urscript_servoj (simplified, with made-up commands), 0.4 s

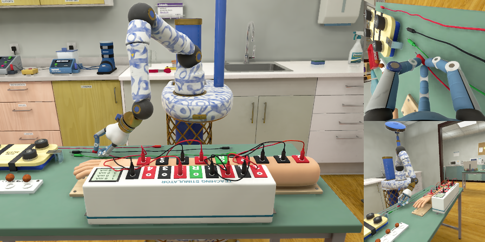R joints 37 55 15 112 -95 55 -21, 398 -346 834, -14 -70 -70, 14 68 -72, 6, tips 0 -16 146, 11 4 143, -6 3 141. Torso joints 581. Base. Camera 1356 -24 1297, -94 -1 -34, -1 100 -2
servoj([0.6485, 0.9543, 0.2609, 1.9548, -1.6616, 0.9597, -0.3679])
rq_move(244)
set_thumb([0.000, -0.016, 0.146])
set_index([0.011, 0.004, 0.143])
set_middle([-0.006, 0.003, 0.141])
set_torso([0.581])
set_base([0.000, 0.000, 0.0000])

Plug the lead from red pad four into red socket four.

servoj([0.7074, 0.8048, 0.4302, 1.8451, -1.2132, 1.0641, -0.6097])
rq_move(255)
set_index([0.005, 0.003, 0.140])
set_middle([0.002, 0.002, 0.137])
set_torso([0.582])
set_base([0.000, 0.000, -0.0001])
